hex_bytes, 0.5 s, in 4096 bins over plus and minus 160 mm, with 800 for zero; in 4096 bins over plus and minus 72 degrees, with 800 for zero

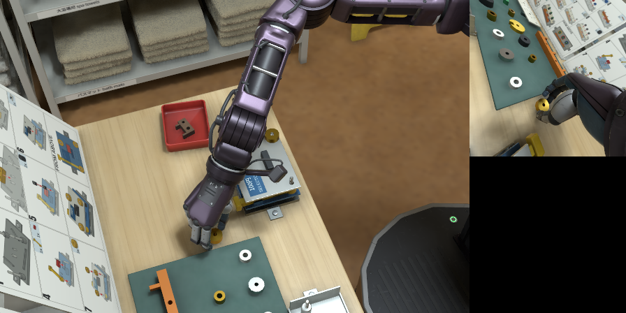R -67 1055 599, -1 100 -1, -62 -2 -79, 25, tips 12 20 105, 20 62 106, 5 55 105, -8 34 55, -18 33 50. Base. Camera 1923, -2 81 58, 100 3 0

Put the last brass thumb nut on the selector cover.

7FE803803800800800DDC8008008007FC7C2809800800800800800800800800800800800800
